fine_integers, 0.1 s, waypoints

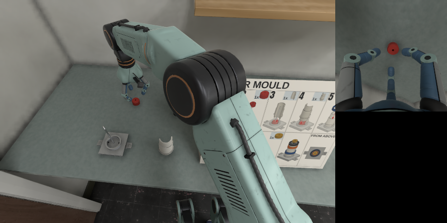R 535 313 882, 1 0 -100, 0 100 0, 56, tips 0 -36 147, 31 18 147, -31 18 147. Base. Camera 63 204 1365, 60 -4 -80, -8 -100 0
53494,31272,88197,-4,31351,-60,5553,0,-3578,14676,3099,1780,14651,-3102,1780,14651,0,0,0

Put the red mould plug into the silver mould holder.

53403,31325,87748,-2,31413,0,5374,0,-3333,14675,2909,1680,14649,-2912,1679,14650,15,3,5
